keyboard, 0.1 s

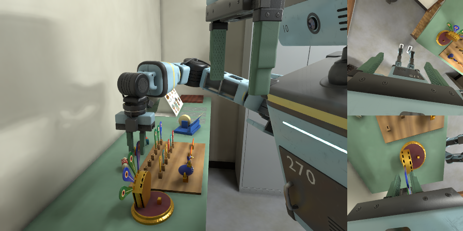R -119 311 669, -1 100 -2, 99 0 -17, 26. L 79 39 306, 0 100 0, -20 0 98, 110. Base. Camera 525, 0 28 96, 100 1 0

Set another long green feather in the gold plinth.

-
